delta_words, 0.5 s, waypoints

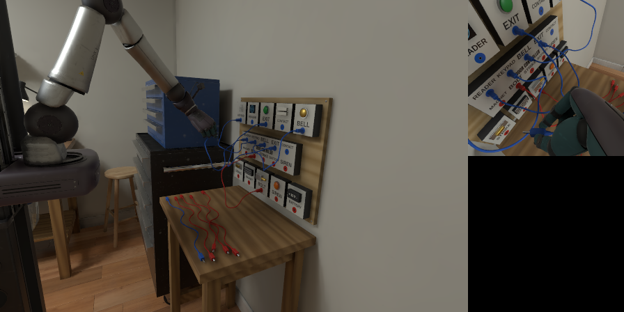R -84 142 1009, 29 73 62, 71 27 -65, 2, tips 15 32 125, 16 55 126, 6 44 66, -10 42 59, -21 41 53. Base. Camera 456, 1 23 97, 100 -4 0

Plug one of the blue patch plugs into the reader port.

R right 81 up 61 away 13 tipaway 3 cw 24 tipleft 4 close 2t501508498i501492498m500500502r500500501l500500501 B500500500
